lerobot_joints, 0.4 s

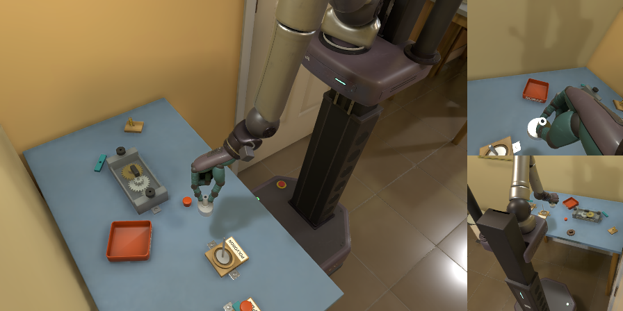R joints -18 59 -5 114 31 -35 35, 546 71 163, 27 28 -92, 74 -67 1, 2, tips 15 34 124, 16 57 125, 7 45 63, -11 43 56, -22 41 51. Torso joints 880. Base. Camera 834 506 899, -43 -51 -74, -80 59 6
{"j1.pos": -18.2, "j2.pos": 59.2, "j3.pos": -5.4, "j4.pos": 113.7, "j5.pos": 30.5, "j6.pos": -34.6, "j7.pos": 35.3, "grip.pos": 2, "thumb_x.pos": 15.1, "thumb_y.pos": 33.8, "thumb_z.pos": 123.8, "index_x.pos": 16.0, "index_y.pos": 56.7, "index_z.pos": 125.1, "middle_x.pos": 6.7, "middle_y.pos": 45.1, "middle_z.pos": 62.9, "ring_x.pos": -10.5, "ring_y.pos": 42.6, "ring_z.pos": 55.6, "little_x.pos": -22.0, "little_y.pos": 41.4, "little_z.pos": 50.9, "t1.pos": 879.5, "forward.pos": 0.0, "left.pos": 0.0, "turn_left.pos": 0.0}

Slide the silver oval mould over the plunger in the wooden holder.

{"j1.pos": -13.3, "j2.pos": 57.3, "j3.pos": -0.6, "j4.pos": 112.7, "j5.pos": 10.5, "j6.pos": -33.3, "j7.pos": 33.4, "grip.pos": 0, "thumb_x.pos": 16.9, "thumb_y.pos": 49.5, "thumb_z.pos": 118.1, "index_x.pos": 18.5, "index_y.pos": 41.7, "index_z.pos": 119.1, "middle_x.pos": 6.6, "middle_y.pos": 44.2, "middle_z.pos": 63.4, "ring_x.pos": -10.2, "ring_y.pos": 42.5, "ring_z.pos": 55.6, "little_x.pos": -21.5, "little_y.pos": 41.4, "little_z.pos": 50.9, "t1.pos": 879.5, "forward.pos": -0.2, "left.pos": 0.0, "turn_left.pos": 0.0}
